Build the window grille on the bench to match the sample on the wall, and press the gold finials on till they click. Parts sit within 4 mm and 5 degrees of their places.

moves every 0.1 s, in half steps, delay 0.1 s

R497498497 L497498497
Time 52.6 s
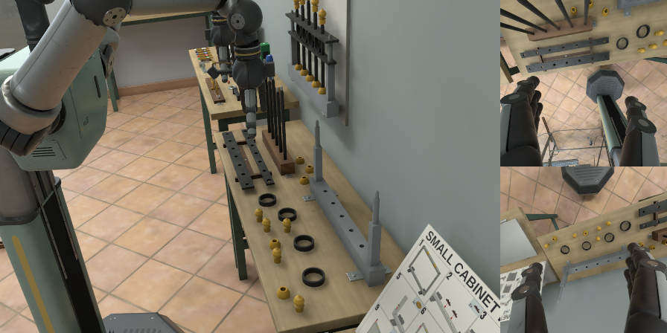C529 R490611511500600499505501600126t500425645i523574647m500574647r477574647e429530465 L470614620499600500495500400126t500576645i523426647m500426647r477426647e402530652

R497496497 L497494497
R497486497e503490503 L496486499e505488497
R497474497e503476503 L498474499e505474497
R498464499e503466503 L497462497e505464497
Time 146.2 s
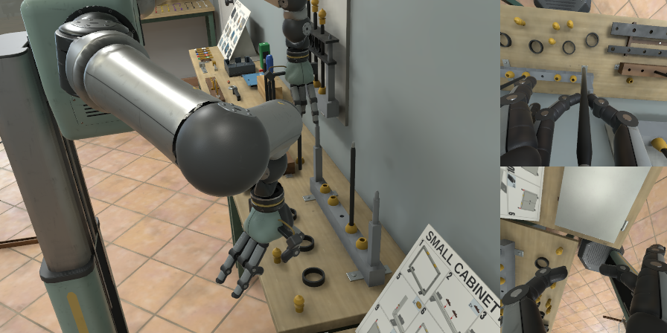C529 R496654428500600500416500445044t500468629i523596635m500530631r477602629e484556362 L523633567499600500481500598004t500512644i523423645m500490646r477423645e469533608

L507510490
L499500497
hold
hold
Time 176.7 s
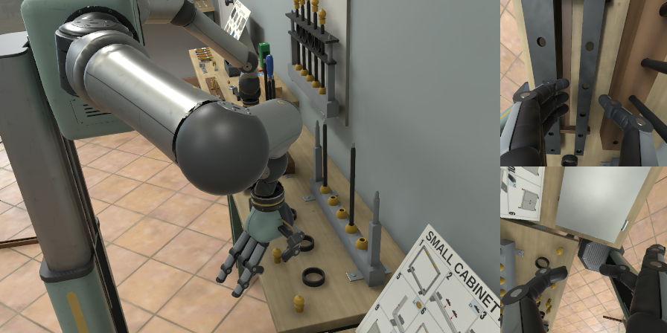C529 R496654428500600500417500445044t500468629i523596635m500530631r477602629e484556362 L487694646500600500598500519045t500533645i523470646m500469646r477469647e438566627

hold
hold
hold
hold
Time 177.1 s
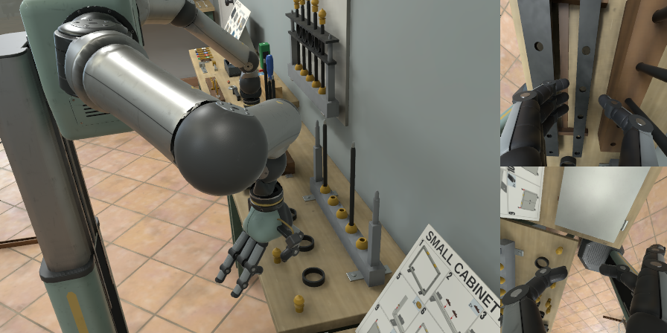C529 R495654428500600500416500445044t500468629i523596635m500530631r477602629e484556362 L487694646500600500598500519045t500533645i523470646m500469646r477469647e438566627

hold
L501498498
L499498496
hold
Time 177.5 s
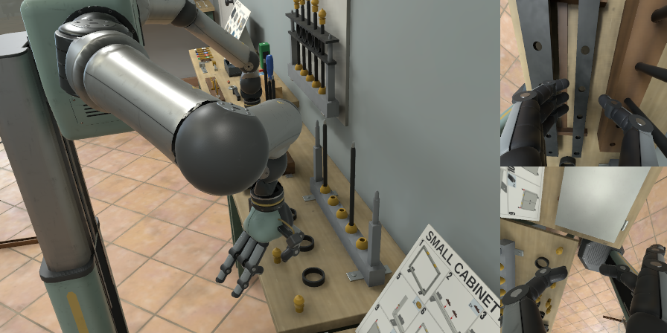C529 R495654428500600500416500445044t500468629i523596635m500530631r477602629e484556362 L488694646500600500598500519045t500533645i523470646m500469646r477469647e439566627

hold
hold
L496512499t500497500i500503500m500503500r500503500
L494528500t500495500i500505500m500505500r500505500
L494536500
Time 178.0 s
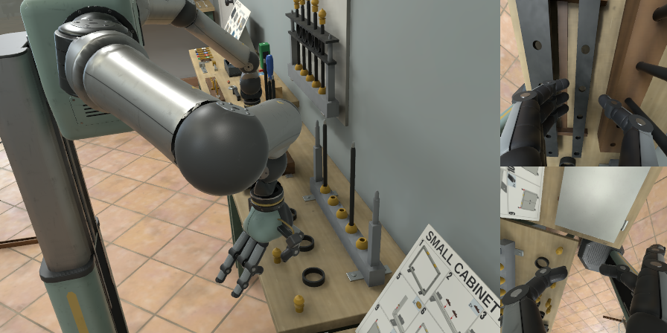C529 R495654428500600500416500445044t500468629i523596635m500530631r477602629e484556362 L487695646500600500598500519045t500532645i523470646m500470646r477470647e439567627

L496534499t500495500i500505500m500505500r500505500
L499524497500502500500t500495500i500505500m500505500r500505500
L498514499t500495500i500505500m500505500r500505500
Lt500495500i500505500m500505500r500505500
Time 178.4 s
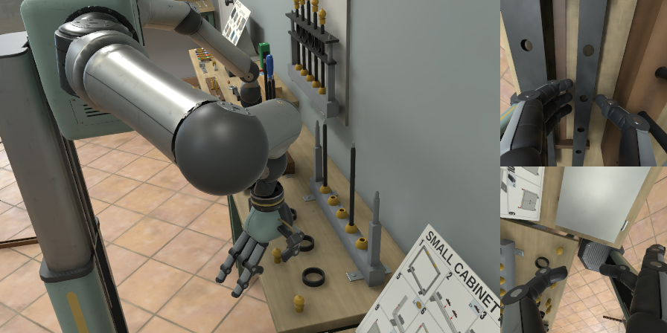C529 R495654428500600500416500445044t500468629i523596635m500530631r477602629e484556362 L487702646500600500598500519034t500527645i523476646m500475646r477475647e442572624

Lt500495500i500505500m500505500r500505500
Lt500495500i500505500m500505500r500505500
Lt500501500i500499500m500505500r500505500
Lt500493498i500503499m500503499r500503499
Lt500481493i500509497m500508497r500509497
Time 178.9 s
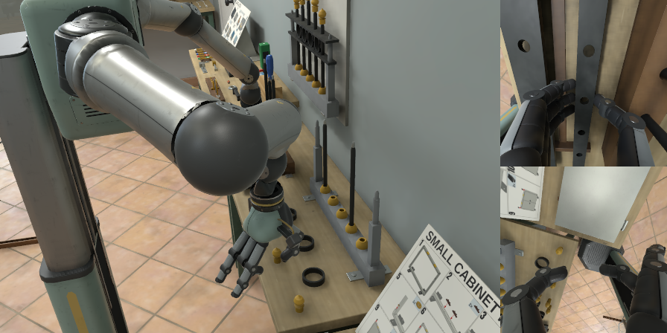C529 R495654428500600500416500445044t500468629i523596635m500530631r477602629e484556362 L487703646500600500598500518025t500524645i523480647m500481647r477481647e442573624

Lt500470485i500516494m500514494r500514494
Lt500469484i500517494m500516494r500516494
Lt500469484i500518493m500517493r500518493
hold
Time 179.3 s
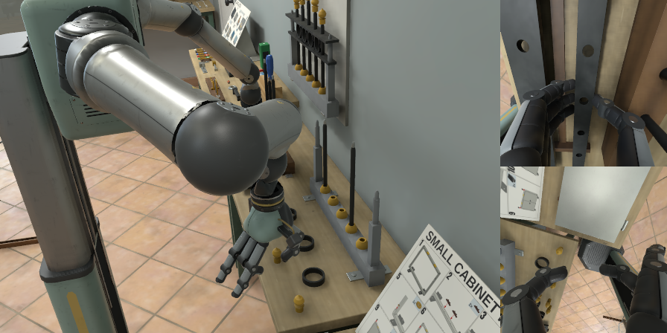C529 R495654428500600500416500445044t500468629i523596635m500530631r477602629e484556362 L487703646500600500598500518022t500521644i523481646m500481646r477481647e442573623

hold
Li500518494
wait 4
L496496499
hold
hold
hold
L498486499
L498472499
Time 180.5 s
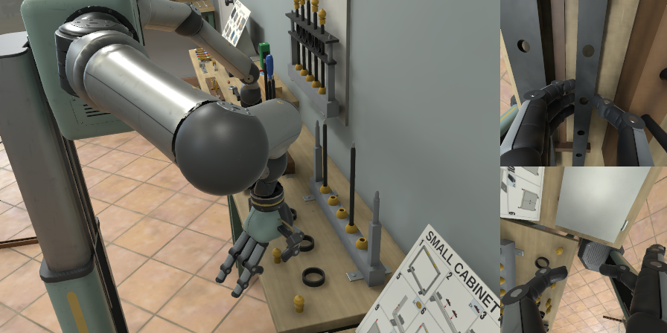C529 R495654428500600500416500445044t500468629i523596635m500530631r477602629e484556362 L487703646500600500598500518021t500521644i523481647m500481646r477481647e442573624

L501446498
L497422491
L490412465
L483420434
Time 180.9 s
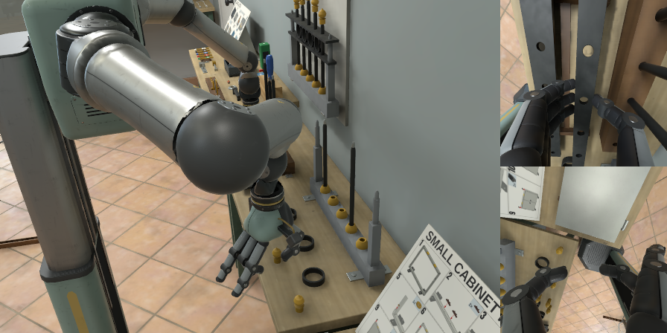C529 R496654429500600499417500445044t500468629i523596635m500530631r477602629e484556362 L486692645500600500598500518021t500521644i523481647m500481646r477481647e437566627

L479432412
L475444404
L480448402e481482507
L485448399e495482503
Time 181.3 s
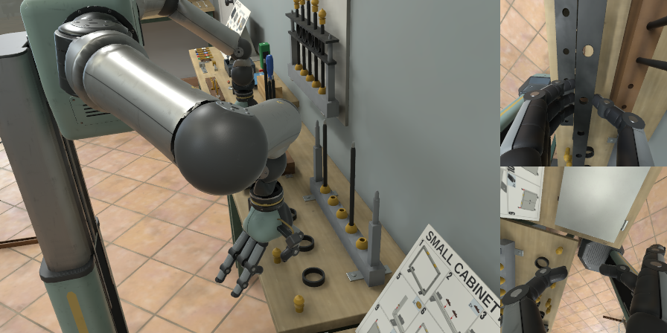C529 R495654428500600499416500445044t500468629i523596635m500530631r477602629e484556362 L482678626500600500598500518021t500521644i523481647m500481646r477481647e426558632

L496448398
L507448402
L524448403
L534448404
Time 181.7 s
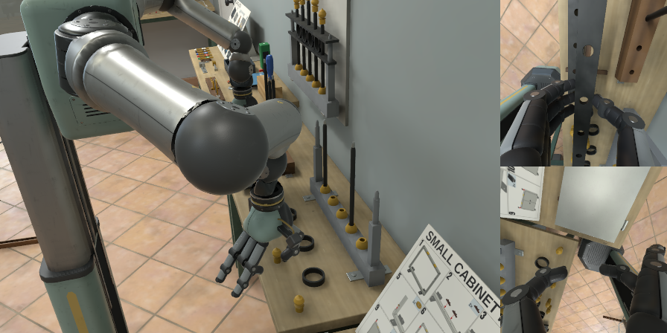C529 R495654428500600499416500445044t500468629i523596635m500530631r477602629e484556362 L482668604500600500598500518021t500521644i523481647m500481646r477481647e426555632

L541448408e574486479
L541448408
L541446408
L539446407
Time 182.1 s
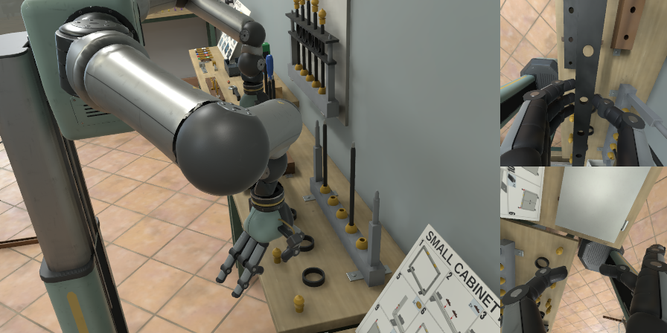C529 R496654428500600499417500445044t500468629i523596635m500530631r477602629e484556362 L492658584500600500598500518021t500521644i523481647m500481646r477481647e440552628

L539448409
L540448410500498500500e582474452
Re502500501 L541446408e585458441
L540448410e582444431
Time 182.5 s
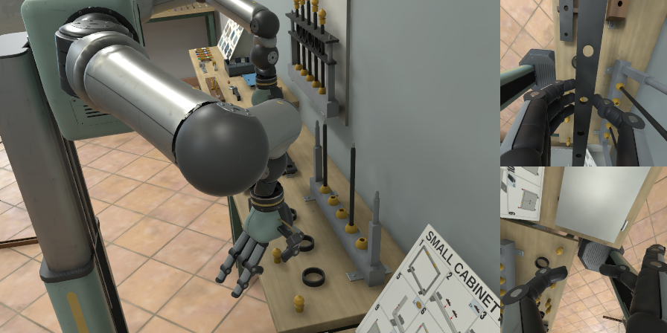C529 R495654428500600499417500445044t500468629i523596635m500530631r477602629e484556362 L501647565500600500598500519021t500521644i523481647m500481646r477481647e458549619

L540448410e572444430
L539446409e565446424
L539446409e558444422
L540446410e552456420
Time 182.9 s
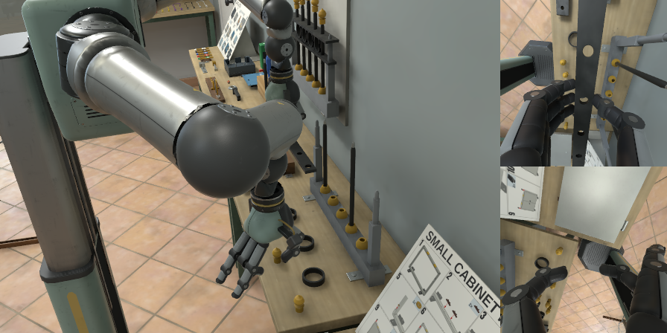C529 R496654428500600500417500445044t500468629i523596635m500530631r477602629e484557361 L511636545500600500598500519021t500521644i523481647m500481646r477481647e474537604

L538448411e544460417
L537448415t500470486i500518493e537454415
L529456434e525464432
L519470453498500499500e516482455
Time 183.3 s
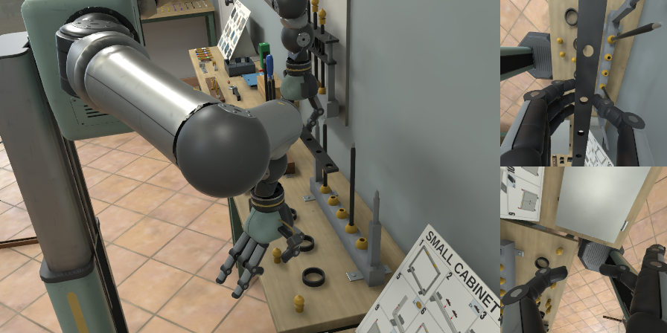C529 R496654428500600500417500445044t500468629i523596635m500530631r477602629e484556361 L520627526500600501598500519021t500521644i523481647m500481646r477481647e484527586

L508484480e507492479
L501490498
L496494505
hold
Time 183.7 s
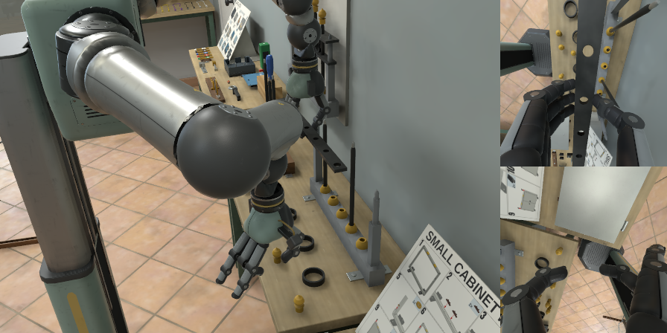C529 R496654428500600500417500445044t500468629i523596635m500530631r477602629e484556362 L522624522499600500598500519022t500521644i523481647m500481646r477481647e486524580

hold
hold
hold
L495496503
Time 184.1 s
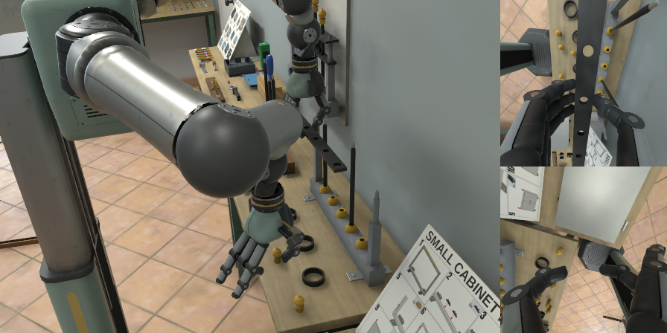C529 R496654428500600500416500445044t500468629i523596635m500530631r477602629e484556361 L522624521500600500598500519022t500521644i523481647m500481646r477481647e486524580

hold
hold
hold
hold
L539496508
